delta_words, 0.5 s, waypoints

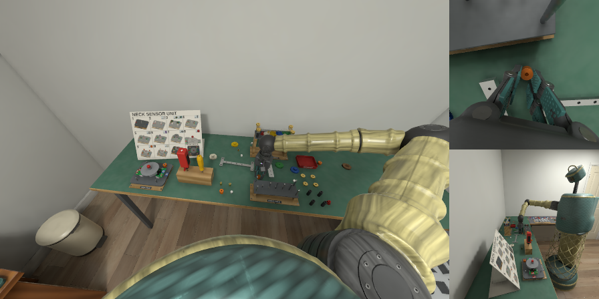R 205 703 528, 0 100 -1, -85 1 53, 21. Base. Head -24 44. Camera 724, 0 69 72, 100 0 0

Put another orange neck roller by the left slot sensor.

R left 26 up 77 away 3 ccw 1 close 21 B500500500
